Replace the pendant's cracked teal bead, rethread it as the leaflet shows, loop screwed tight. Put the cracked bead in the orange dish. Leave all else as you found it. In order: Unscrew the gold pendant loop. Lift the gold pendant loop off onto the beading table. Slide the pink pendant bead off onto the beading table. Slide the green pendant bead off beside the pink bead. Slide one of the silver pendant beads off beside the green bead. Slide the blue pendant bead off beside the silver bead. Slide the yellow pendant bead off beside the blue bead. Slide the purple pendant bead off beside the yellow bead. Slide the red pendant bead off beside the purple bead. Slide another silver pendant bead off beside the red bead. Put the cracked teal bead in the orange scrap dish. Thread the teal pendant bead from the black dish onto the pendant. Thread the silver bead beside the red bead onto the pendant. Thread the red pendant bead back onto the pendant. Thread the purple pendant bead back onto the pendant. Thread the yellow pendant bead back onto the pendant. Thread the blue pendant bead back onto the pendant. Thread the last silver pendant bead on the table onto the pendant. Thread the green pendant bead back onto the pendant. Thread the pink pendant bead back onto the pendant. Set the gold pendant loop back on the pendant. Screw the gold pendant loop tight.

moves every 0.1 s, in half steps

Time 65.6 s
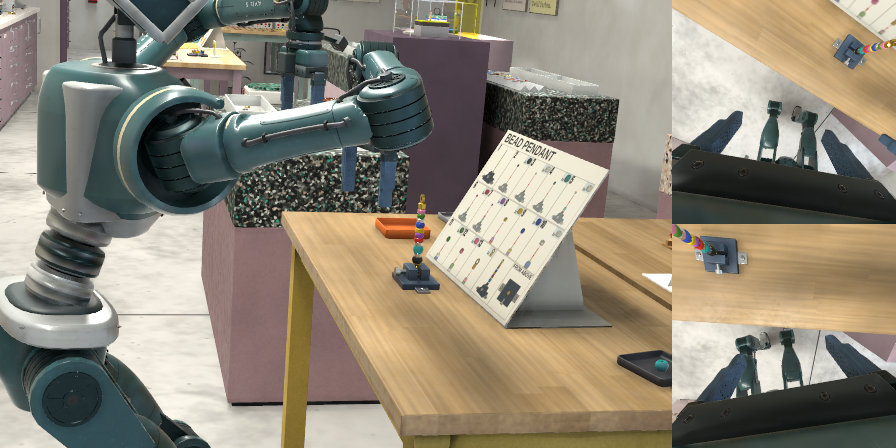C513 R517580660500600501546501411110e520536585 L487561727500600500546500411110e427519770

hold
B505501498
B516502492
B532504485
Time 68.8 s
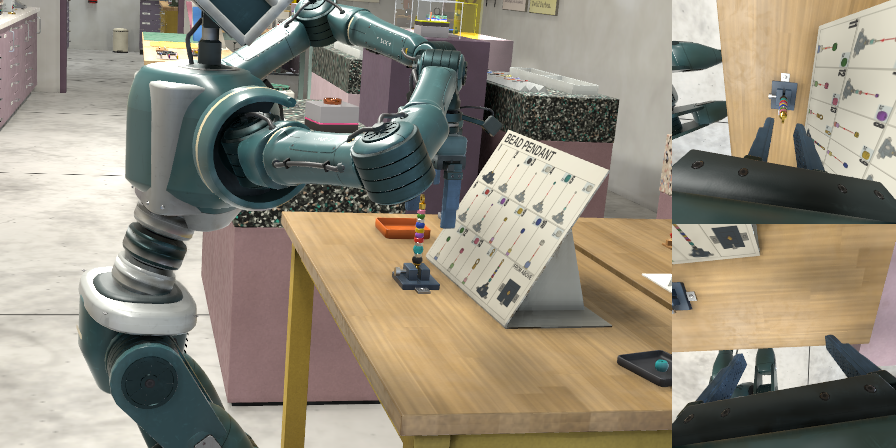C513 R540580629500600500535500406110e519549561 L545582706500600501599500511029e493516759

L500500500500470500500
R500500500
hold
hold
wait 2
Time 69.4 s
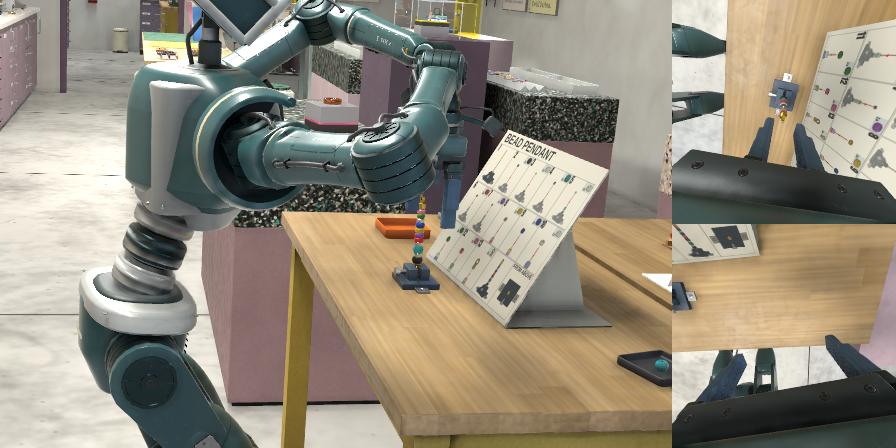C513 R540580629500600500535500406110e519549561 L545582706500600500598500517029e493515758

L500516500
L500534498
L498540498
L498536500
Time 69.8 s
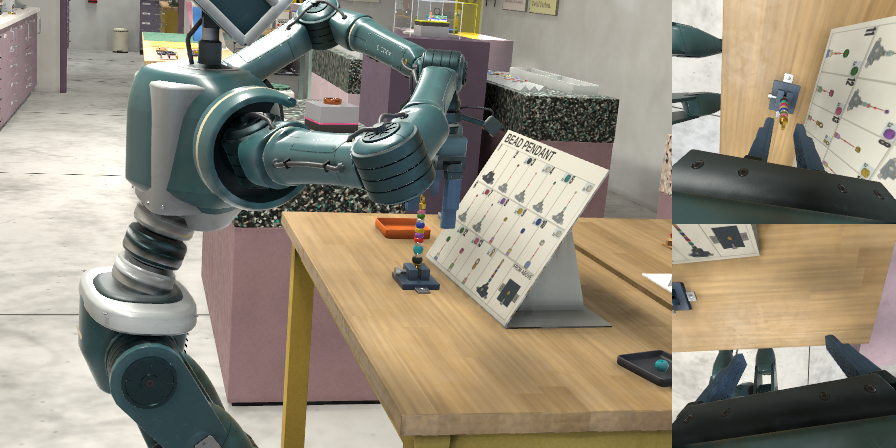C513 R540580629500600500535500406110e519549561 L544588705500600500599500517029e494517758

L500522500
hold
hold
L500500500500500500471
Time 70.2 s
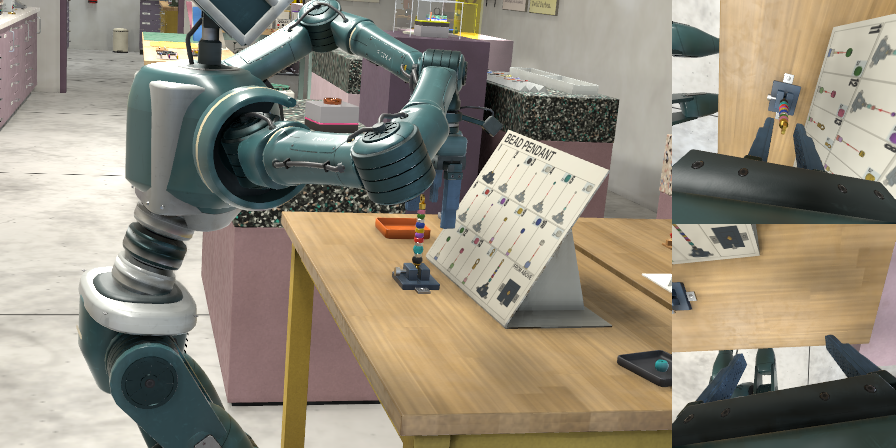C513 R540580629500600500535500406110e519549561 L545590706500600500599500517029e495518759

hold
hold
hold
hold
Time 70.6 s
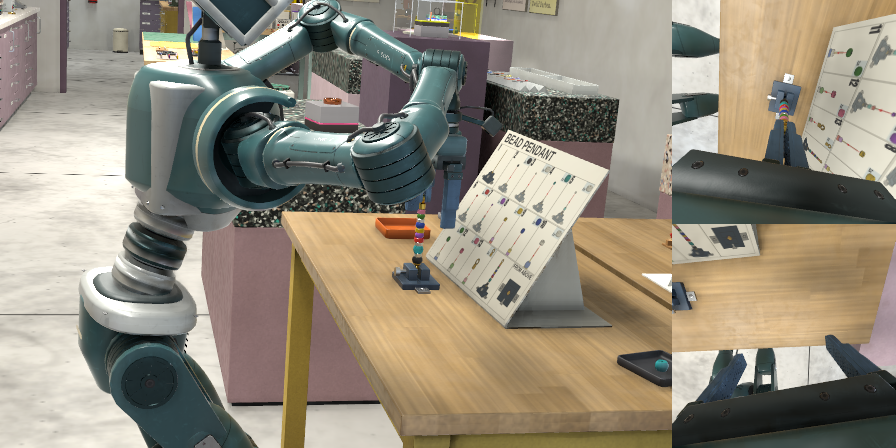C513 R540580629500600500535500406110e519549561 L544590706500600500599500517004e495518759

hold
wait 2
L502500500500458498500e492484491
L502500500500416498500
L502500500500396500500
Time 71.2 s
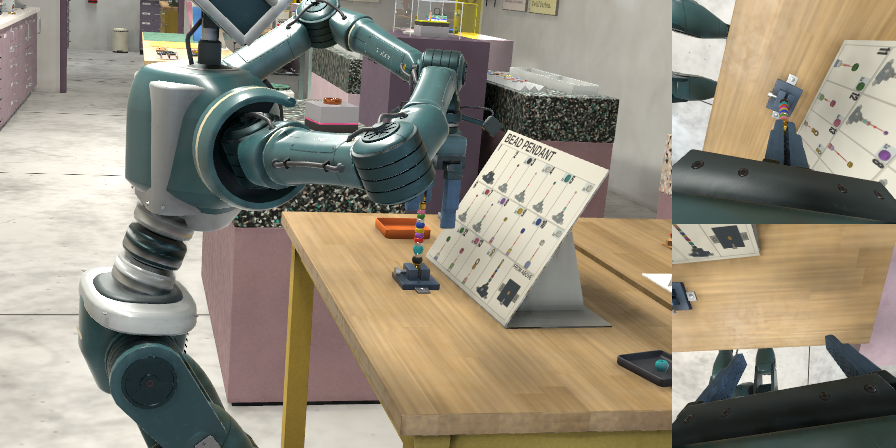C513 R540580629500600500535500406110e519549561 L544590706500600500590500544004e494515757

R500500500 L502500500500396500500e488470478
L502500500500396500500
L502500502500394500500
L502500502500394498500
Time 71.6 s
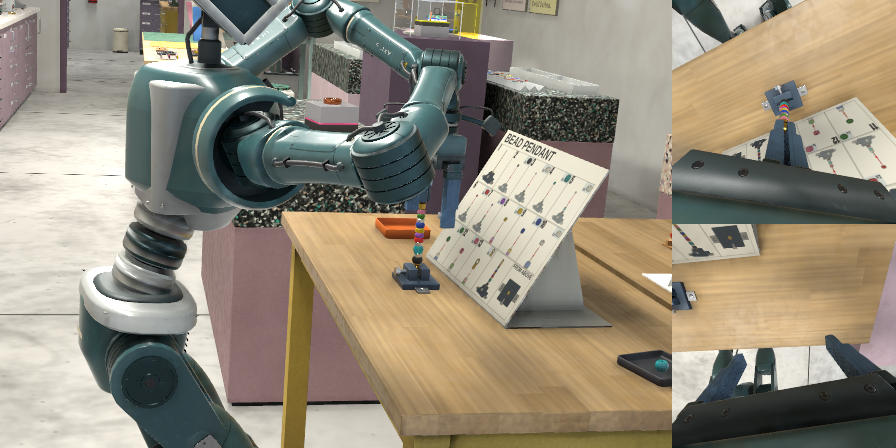C513 R540580629500600500535500406110e519549561 L544590705499600500534500594004e492510752

L502500502502396498500e483470467
L502500502502394500500
L502500502502394500500e489480472
L502500502502396500500e493488483
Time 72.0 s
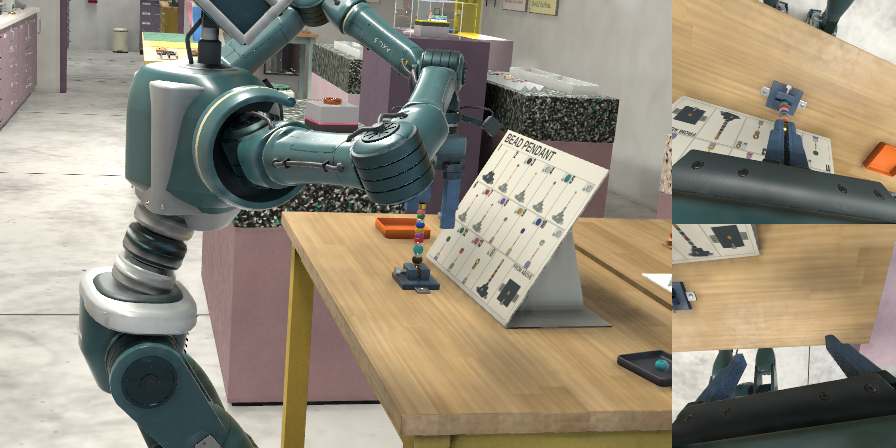C513 R540580629500600500535500406110e519549561 L544590705500600500461500592004e489505746

L502500502500394500500e497494493
L502500502502394500500e498498498
L502500502502396500500e497498494
L502500502500396500500e497496494
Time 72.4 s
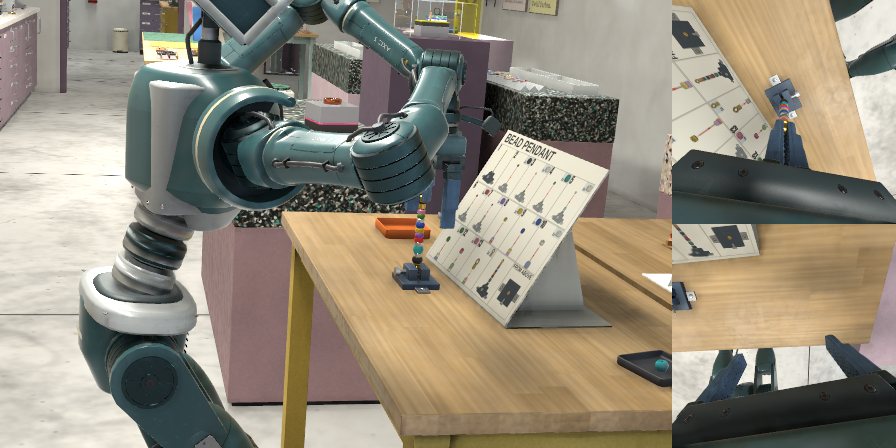C513 R540580629500600500535500406110e519549561 L544590705500600500409500540004e489504745

L502500502502396500500e498498498
L502500502502396500500
L502500502500402500500
L502500502502436500500
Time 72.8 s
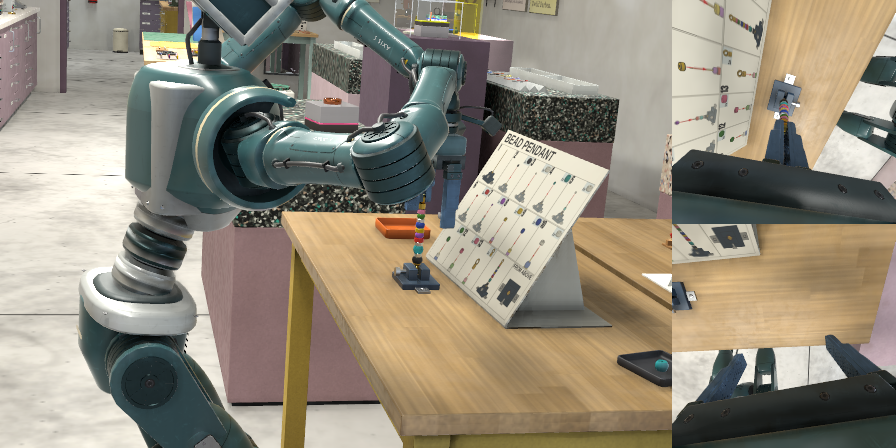C513 R540580629500600500535500406110e519549561 L544590705500600499405500468004e488503742

L502500502502476500500
hold
hold
L502500502502502500518
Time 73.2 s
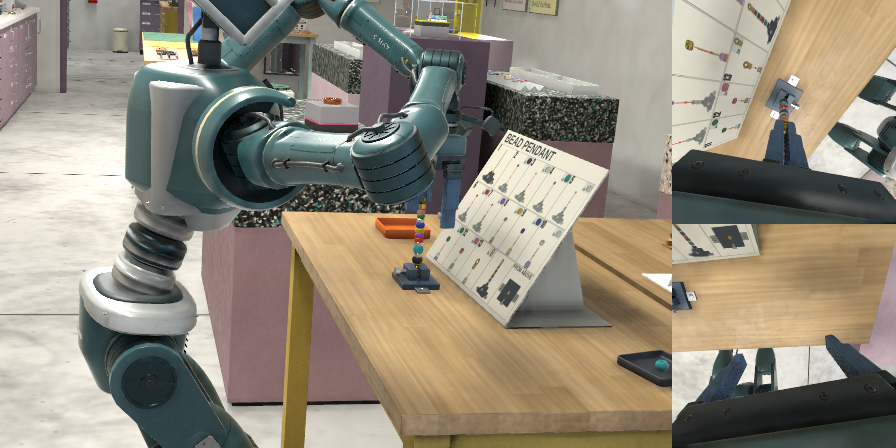C513 R540580629500600500535500406110e519549561 L544590705500600500409500458004e487502740

hold
hold
L500500500500500500500
L500500500500508500500
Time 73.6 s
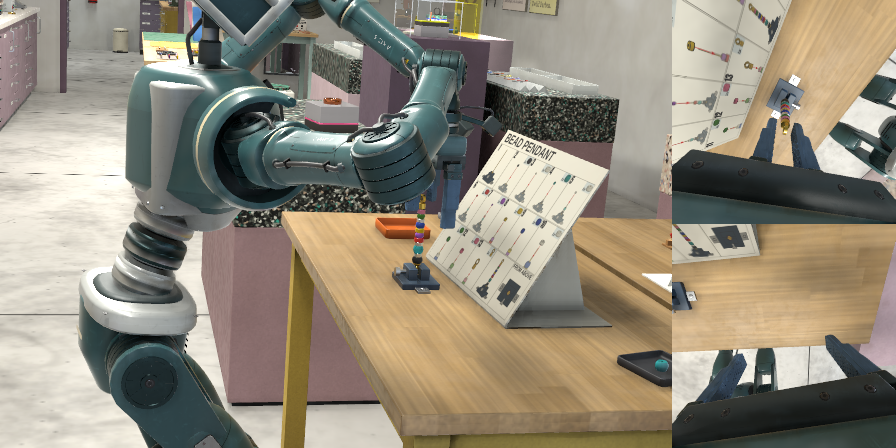C513 R540580629500600500535500406110e519549561 L545590706500600500409500458022e487502740

L500500500500546500500
L498500498500588500500
L498500500500610500500
L500500500500614500500
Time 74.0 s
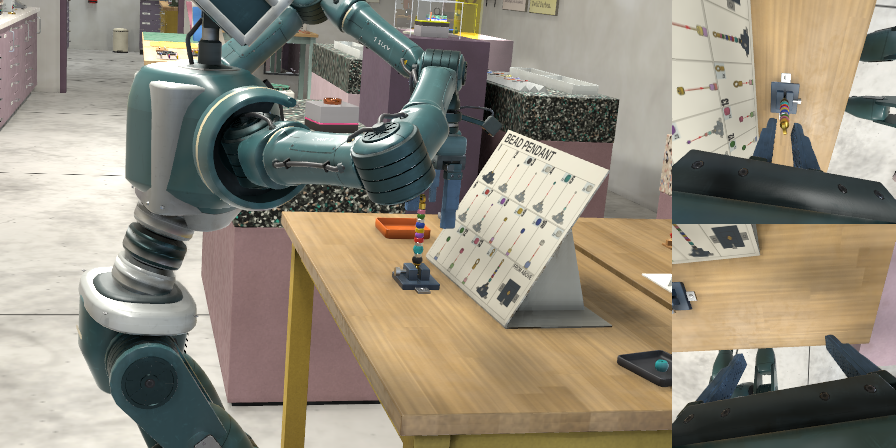C513 R540580629500600500535500406110e519549561 L545590706500600500400500509022e489505746

L500500500500614500500
L500500500500614500500
L500500500500614500500
L500500500500614500500
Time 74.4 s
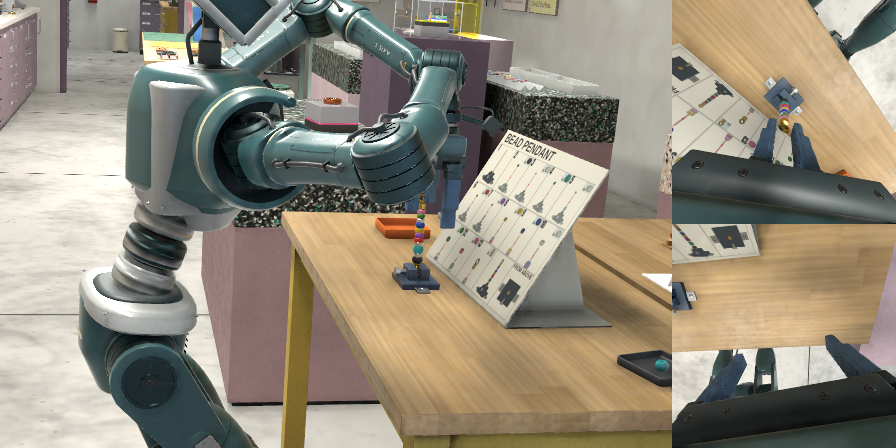C513 R540580629500600500535500406110e519549561 L545590706500600500438500579022e492511754

L500500500500614500500
L500500500500614500500
L500502498500614500500e511526516
L500500500500614500500
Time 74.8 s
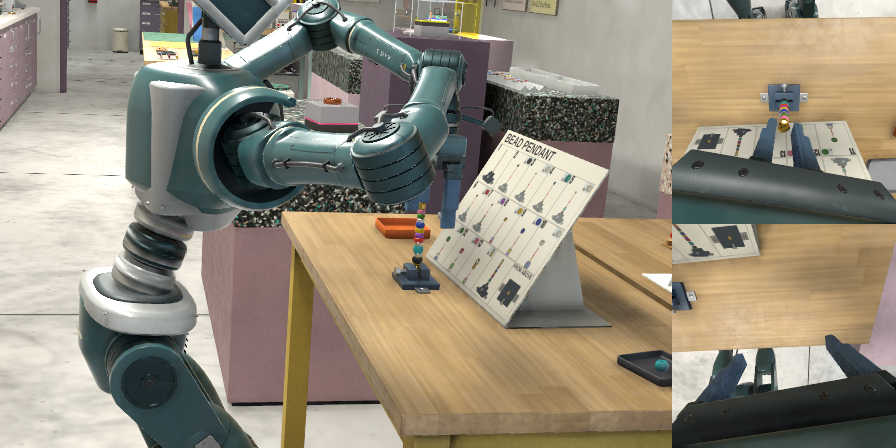C513 R540580629500600500535500406110e519549561 L545590706500600500516500599022e495518759

L500500500500614500500
L500500500500614500500
L500500500500614500500
L500500500500612500500e508522509
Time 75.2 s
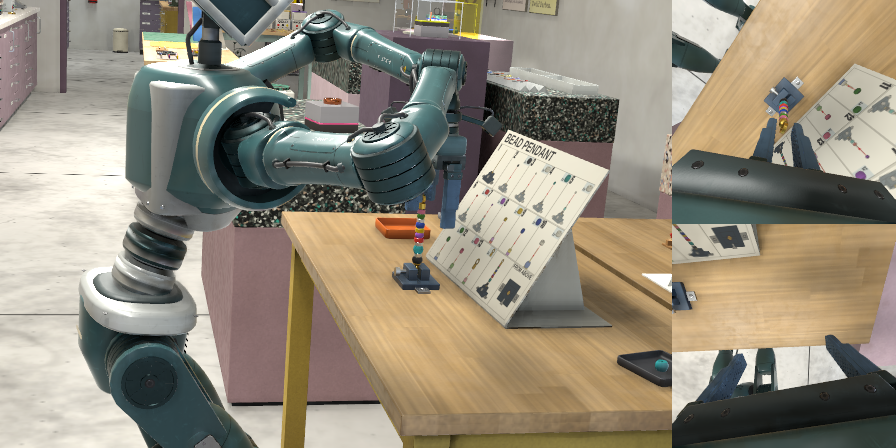C513 R540580629500600500535500406110e519549561 L545590706500600500583500555022e497524762

L500500500500614500500
L500500498500614500500
L500502500500616500500
L500502500500616500500e507520507
